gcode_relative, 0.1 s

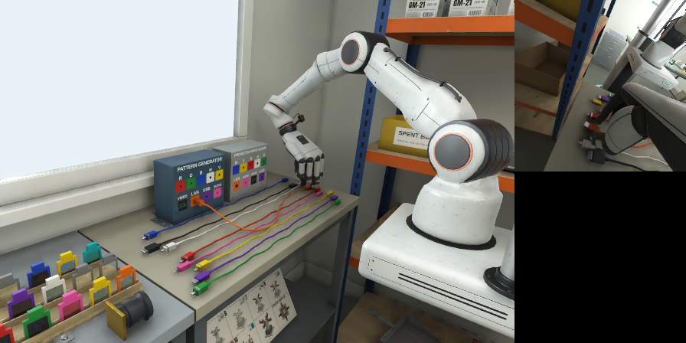R 548 -276 30, -2 -14 -99, -98 19 -1, 9, tips 21 44 177, 22 86 178, 9 62 106, -14 57 94, -30 55 85. Base. Camera 6 783 427, 56 -77 -30, -79 -60 6

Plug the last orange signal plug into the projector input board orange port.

G91 G1 X0.4 Y-0.2 Z-1.5 A0.0 B0.0 C0.0 S7.5
